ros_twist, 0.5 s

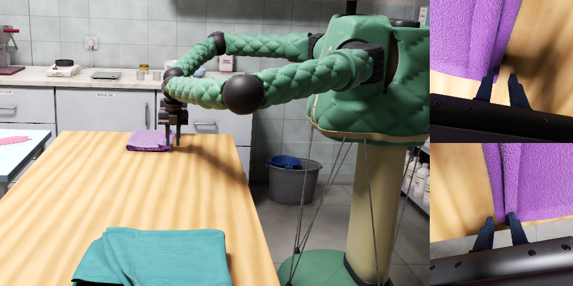R 724 -131 835, 0 0 -100, 100 0 0, 26. L 724 84 835, 0 0 -100, -100 0 0, 26. Base. Camera 728 1925 1375, -8 -96 -28, -100 8 4

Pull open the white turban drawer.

right_twist: {linear: {x: -0.051, y: 0.000, z: 0.000}, angular: {x: 0.00, y: 0.00, z: 0.00}}
right_gripper: {position: 0.026}
left_twist: {linear: {x: -0.050, y: 0.000, z: -0.001}, angular: {x: 0.00, y: 0.00, z: 0.00}}
left_gripper: {position: 0.026}
cmd_vel: {linear: {x: 0.000, y: 0.000}, angular: {z: 0.000}}
